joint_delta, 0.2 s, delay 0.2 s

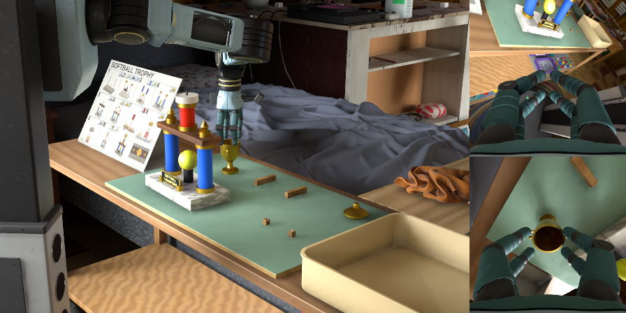R joints 59 64 -76 83 79 -75 -156, 484 -403 111, -1 0 -100, -100 9 1, 46, tips 19 -32 130, 19 30 130, -19 30 130, -19 -30 130. L joints 44 69 -97 126 -59 22 -145, 250 52 127, -7 -87 -50, -85 -21 49, 5, tips 19 11 131, 19 -10 131, -19 -12 131, -19 11 131. Torso joints 778. Base. Camera -1317 -537 654, 95 6 -31, 7 -100 0

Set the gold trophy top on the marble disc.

R485491496487495520498514t500494500i500508501m500508501r500492501 L500500500500500500500501t500500500i500500500m500500500r500500500 B500500500
